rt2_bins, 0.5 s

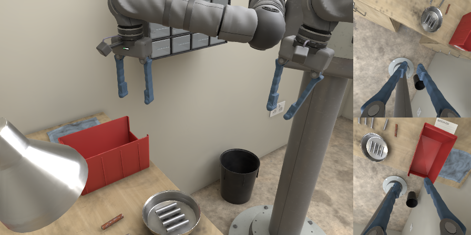R 543 -438 265, 0 -1 -100, 5 -100 1, 70. L 477 -57 292, 8 -18 -98, -20 -97 16, 29. Camera 1140 42 641, -74 -43 -51, -50 87 -1

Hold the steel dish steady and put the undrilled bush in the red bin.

0 170 178 79 128 128 200 110 200 116 74 102 123 165 196
